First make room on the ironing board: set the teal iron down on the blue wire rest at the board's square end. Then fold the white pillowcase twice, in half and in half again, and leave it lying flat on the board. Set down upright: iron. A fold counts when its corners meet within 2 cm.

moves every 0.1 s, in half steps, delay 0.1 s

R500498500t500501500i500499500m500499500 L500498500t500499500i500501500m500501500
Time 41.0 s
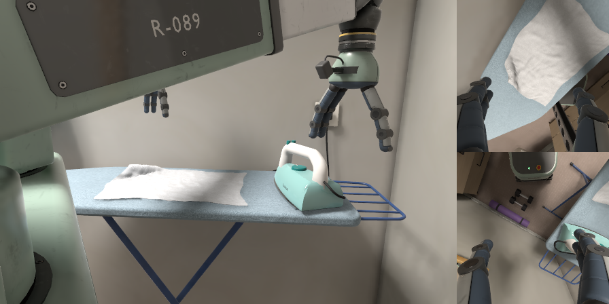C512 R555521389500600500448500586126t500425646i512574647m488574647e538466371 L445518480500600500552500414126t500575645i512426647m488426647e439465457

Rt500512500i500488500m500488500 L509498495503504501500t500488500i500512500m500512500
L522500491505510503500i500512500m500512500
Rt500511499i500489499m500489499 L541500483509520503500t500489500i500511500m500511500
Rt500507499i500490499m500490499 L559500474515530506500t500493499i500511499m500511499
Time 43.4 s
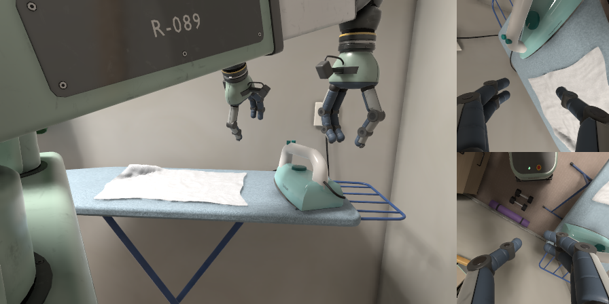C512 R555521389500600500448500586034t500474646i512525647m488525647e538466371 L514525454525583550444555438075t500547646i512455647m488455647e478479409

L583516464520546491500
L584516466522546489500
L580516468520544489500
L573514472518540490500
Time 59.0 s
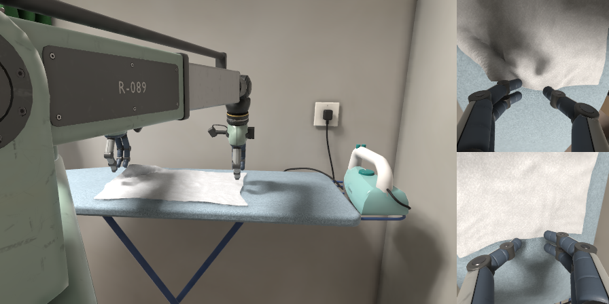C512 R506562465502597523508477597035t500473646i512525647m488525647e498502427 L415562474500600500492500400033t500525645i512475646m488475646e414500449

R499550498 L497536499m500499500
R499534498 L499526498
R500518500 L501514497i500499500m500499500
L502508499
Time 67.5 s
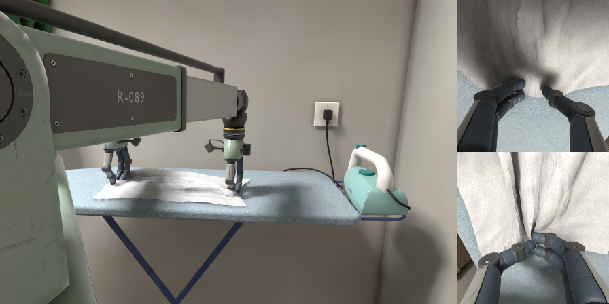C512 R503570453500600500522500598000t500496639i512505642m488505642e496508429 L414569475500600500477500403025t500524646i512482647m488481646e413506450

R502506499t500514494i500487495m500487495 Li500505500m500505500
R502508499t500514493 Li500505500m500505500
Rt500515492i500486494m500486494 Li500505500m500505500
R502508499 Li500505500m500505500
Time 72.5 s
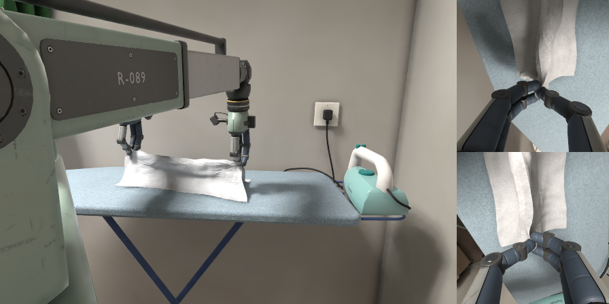C512 R508548460506599513535486593000t500496641i512505644m488505644e498489427 L423548493502600505465505406000t500514643i512503644m488502644e421488466

R524434528518520492500i500483491m500483491 L545434580509520495500
R523436526518520492500t500518489 L544436576509518495500
R520442523517518494500 L539440569509516495500
R516452518515514495500 L533452556508514498500
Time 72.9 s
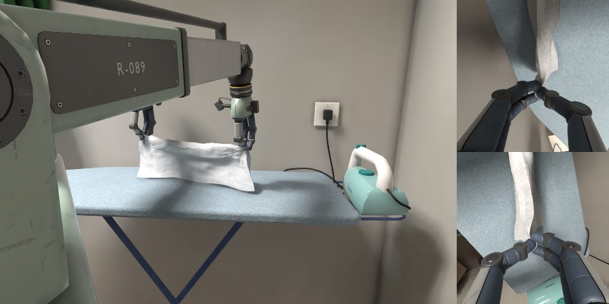C512 R512540464511597521542476587000t500496641i512505644m488505644e498483427 L430540504505600509457510410000t500514643i512503644m488502644e424482474

R513464513511510496500 L524464541506510498500
L516478522504506499500
R505488503 L508486510
hold
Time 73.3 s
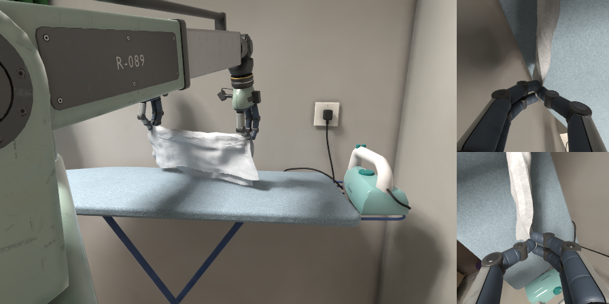C512 R514533467515595527547470583000t500496641i512505644m488505644e498479426 L434533512507599511451513414000t500514643i512503644m488502644e427477480

L502496499
hold
hold
hold
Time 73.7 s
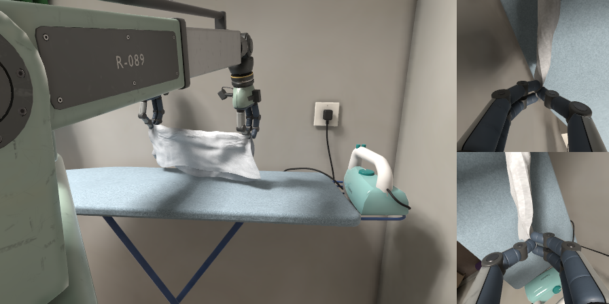C512 R514533467515595527547469582000t500496641i512505644m488505644e498478426 L434533513507599512451514414000t500514643i512503644m488502644e427476481

hold
L499498498
hold
hold
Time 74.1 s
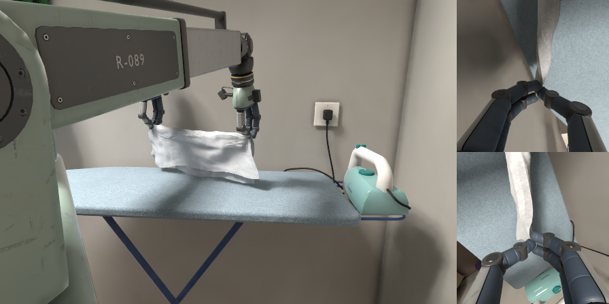C512 R514533467515595527547469582000t500496641i512505644m488505644e498478426 L434533513507599512451514414000t500514643i512503644m488502644e427476481

hold
hold
hold
R501502497 L501500496
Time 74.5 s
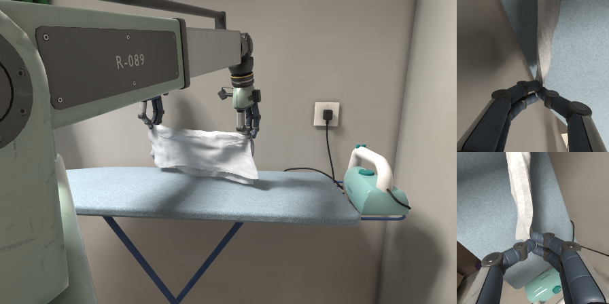C512 R514533467515595527547469582000t500496641i512505644m488505644e498478426 L434533513507599512451514414000t500514643i512503644m488502644e427477481

R497516490496500501500 L496514489504500499500
R492534482494500502500 L491532480508500498500
R486554471492500502500 L484552470511500494500
R482568464493500504500 L479566463513500494500
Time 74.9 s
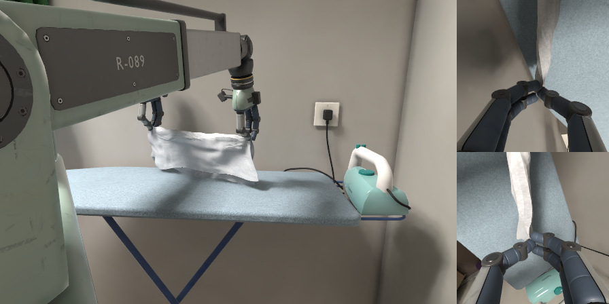C512 R514536465514596525548471583000t500496641i512505644m488505644e497482426 L433536511508599514451516414000t500514643i512503644m488502644e425480477

R477572457 L475572456514500491500
R474570452 L473572450512502492500
R469568445500500500500 L471568442511502494500
R467562439501500497500 L467562439511500494500
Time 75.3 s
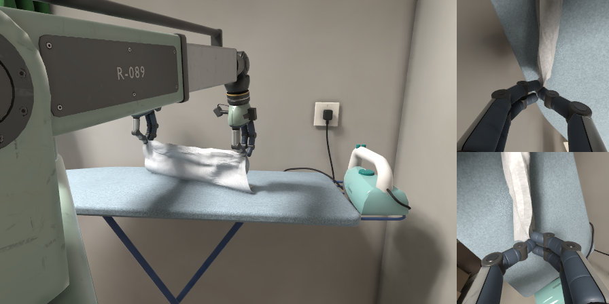C512 R510548459513596523548474584000t500496641i512505644m488505644e494491420 L429548505512597521452524416000t500514643i512503644m488502644e419491465

R466560435503500497500 L466558435509500495500
R466556435505500496500 L464556436507500496500
R467552437506500498500 L467550439506500498500
R469544443506500498500 L469544445
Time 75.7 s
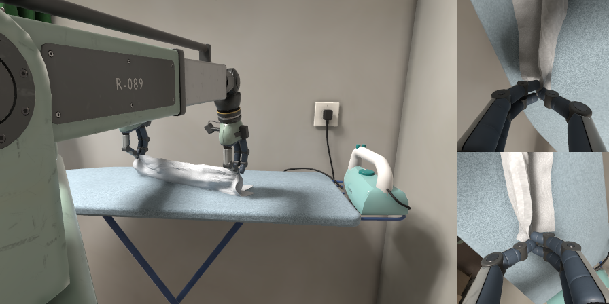C512 R504557449515596525547471583000t500496641i512505644m488505644e488500408 L424557495515596525452529417000t500514643i512503644m488502644e413500453

R472538446 L472538448
R474532452 L473534450498500501500
R477528457 L477528457
R482522464 L482522464
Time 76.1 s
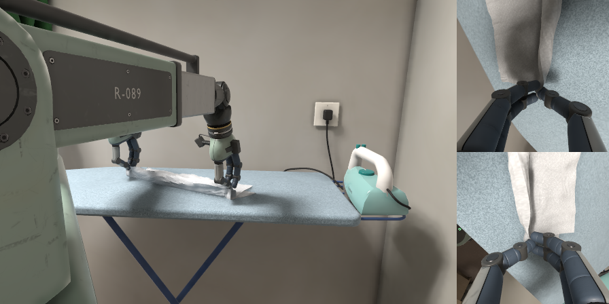C512 R500563442515595527547469583000t500496641i512505644m488505644e485504401 L420563488515595526452530417000t500514643i512503644m488502644e411503446

R488514477 L488512477
hold
R498502494 L498500494
hold
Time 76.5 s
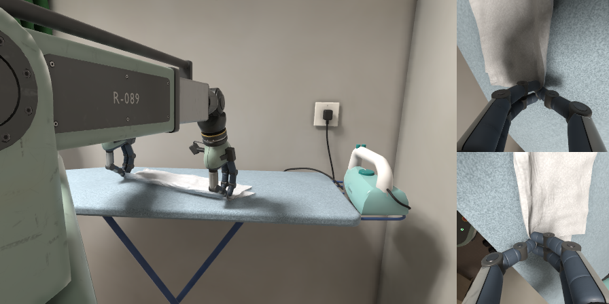C512 R497566437515595527547469583000t500496641i512505644m488505644e482506397 L417566483515596526452530417000t500514643i512503644m488502644e409505442

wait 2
Rt500514491i500486493m500486493 L502498499t500480490i500512492m500513492
Rt500499499i500501499m500501499 Lt500493497i500496499m500497499
Rt500481504i500517502m500517502 Lt500509501i500478502m500478502
Rt500475504i500523502m500523502 Lt500515503i500472503m500476503
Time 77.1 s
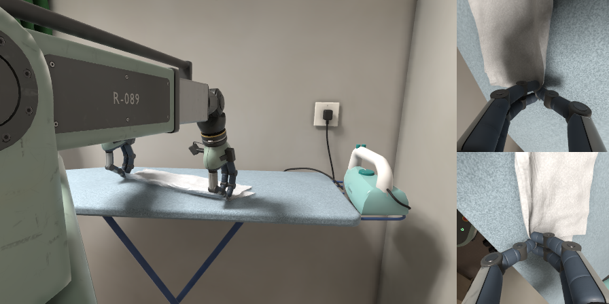C512 R497566437515595527547469583000t500495641i512505644m488505644e482507397 L417566483515596525452529417000t500513643i512501643m488500644e409506442

Rt500475504i500523502m500523502 Lt500518503i500471502m500472502
Rt500488501i500512501m500512501 Lt500510502i500483501m500484501
Li500493500m500492500
hold
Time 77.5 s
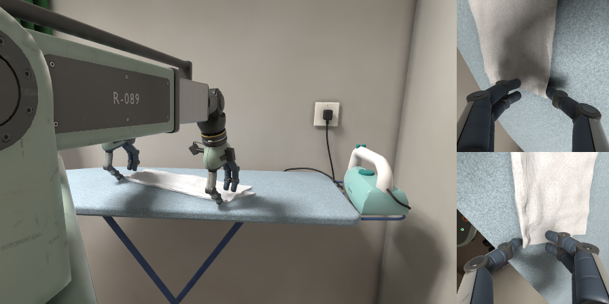C512 R497566437515595527547469583041t500470645i512528647m488528646e482507397 L417566483515596525452529417040t500529646i512472646m488472647e409506442

hold
Lt500499500
R499498492496500501500 L496496495497500503500
R498496482491500505500 L487496487493500504500
R501486472486500509500 L478484484488500508500
R507468468482500510500 L470468487484500509500
R518444473480500511500 L471444501482500510500
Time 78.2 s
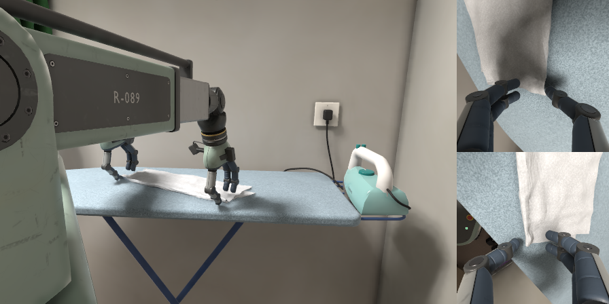C512 R497565434513597522548475584041t500470645i512528647m488528647e484504397 L415565481512597522452525416040t500529646i512472646m488472647e408503444

R531416486482500510500 L474418517482500510500
R539404496484500509500 L478404528484500509500
R540404500486500509500 L481404532488500508500
R532424500489500506500 L487424525491500505500
